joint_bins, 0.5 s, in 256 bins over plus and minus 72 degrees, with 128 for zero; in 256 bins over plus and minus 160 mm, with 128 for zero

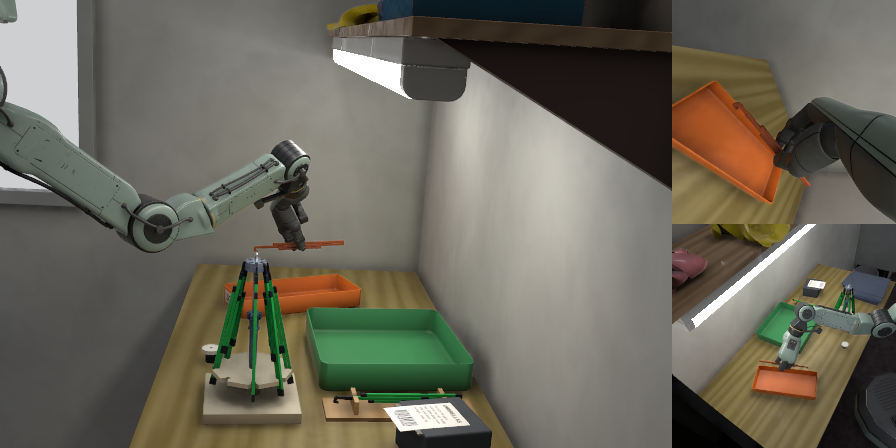R joints -76 46 69 30 -83 -80, 170 751 161, 20 37 -91, -88 47 0, 1, tips 19 45 149, 31 65 150, 8 66 150, -14 52 67. Torso joints 574. Base. Camera 1321 -637 634, -58 78 -23, 79 61 6

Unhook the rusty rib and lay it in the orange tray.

128 128 128 128 128 128 1 128 128 128 128 128 128 128 128 128 128 128 128 128 138 128 131
